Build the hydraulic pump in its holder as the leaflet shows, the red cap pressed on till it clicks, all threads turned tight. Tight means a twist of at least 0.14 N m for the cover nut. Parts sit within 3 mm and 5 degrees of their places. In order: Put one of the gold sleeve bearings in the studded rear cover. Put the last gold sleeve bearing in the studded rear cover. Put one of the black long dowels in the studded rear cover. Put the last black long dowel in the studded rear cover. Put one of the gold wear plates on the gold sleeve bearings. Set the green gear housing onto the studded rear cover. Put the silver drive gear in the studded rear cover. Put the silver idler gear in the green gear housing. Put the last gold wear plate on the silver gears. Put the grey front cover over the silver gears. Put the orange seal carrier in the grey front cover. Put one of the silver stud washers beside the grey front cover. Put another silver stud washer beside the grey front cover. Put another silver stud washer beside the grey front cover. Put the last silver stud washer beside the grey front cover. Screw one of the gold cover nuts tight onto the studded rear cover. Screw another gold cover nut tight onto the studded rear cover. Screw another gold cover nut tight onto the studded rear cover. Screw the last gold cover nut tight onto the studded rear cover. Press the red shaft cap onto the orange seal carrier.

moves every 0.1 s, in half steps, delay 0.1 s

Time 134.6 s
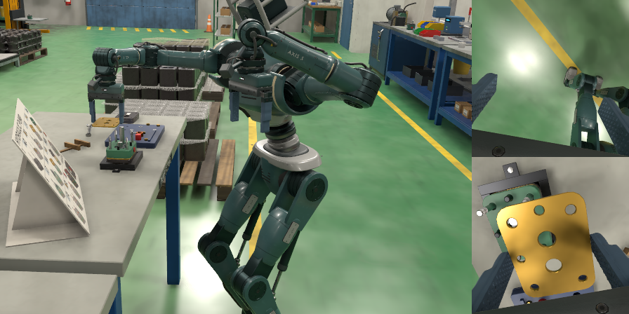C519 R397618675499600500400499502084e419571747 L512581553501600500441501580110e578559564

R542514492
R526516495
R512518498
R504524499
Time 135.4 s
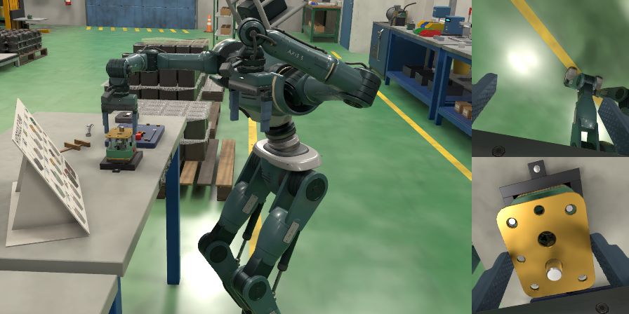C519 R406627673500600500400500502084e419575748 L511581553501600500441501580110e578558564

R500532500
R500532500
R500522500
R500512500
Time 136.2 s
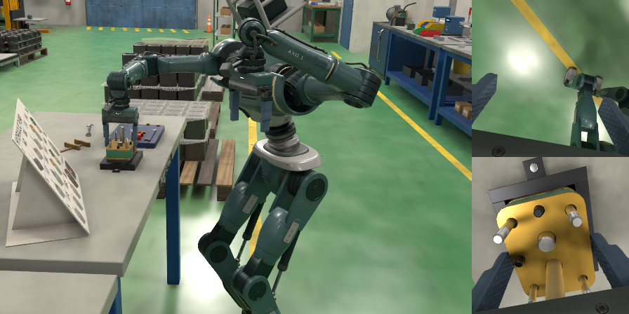C519 R406636673499600500400499502084e419579747 L512581553500600500441501580110e578558564

hold
R500500500
hold
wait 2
R500484500
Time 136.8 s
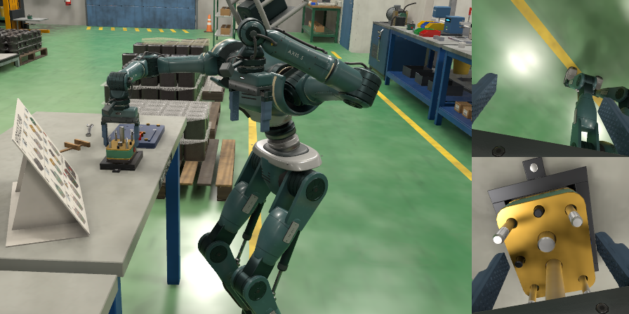C519 R406636673499600500400499502094e419579747 L512581553500600500441501580110e578558564

R499464503500502500500
R499446515500510500500
R496438531500520500504
R491446552500534500500
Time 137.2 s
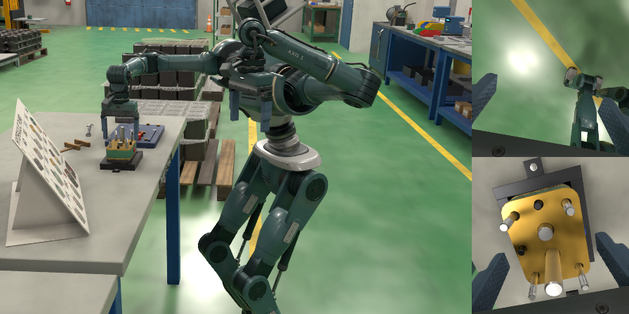C519 R406629674499600500400499505094e419577749 L512581553500600500441501580110e578558564

R489466572499548498500
R484488593499560498500
R481506608502572499500e534496592
R482518617502578499500e544498595
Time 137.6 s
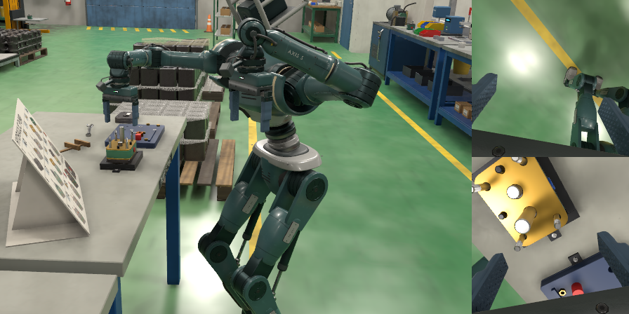C519 R403621690500600499408500539098e423574763 L512581553500600500441500580110e578558564

R482520617500578500500
R481520619500580500500
R480518617500580500500
R480518617500578500500
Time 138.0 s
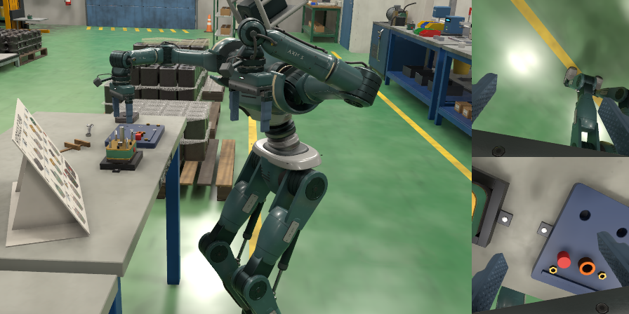C519 R399625716500600500447500585098e434574783 L512581553500600500441500580110e578558564

R478518618502580499500
R478518618502580499500
R478518618500580500500
R480518617500578500500
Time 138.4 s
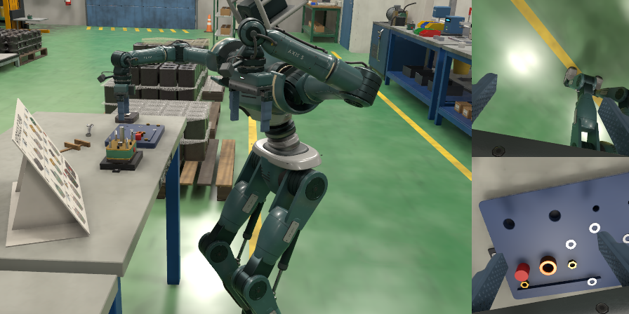C519 R395629739500600500497500600098e447573796 L512581553500600500441500580110e578558564

R480518617500578500500
R480518617500578500500
R479520620500580500500
R478518618502578499500
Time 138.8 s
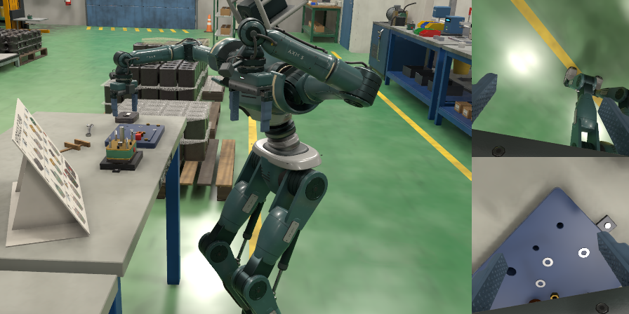C519 R390633769500600500561500579098e457572803 L512581553500600500441500580110e578558564

R480518617502578499500
R480522613500576500500
R481524608500572500500
R482524587500558500500
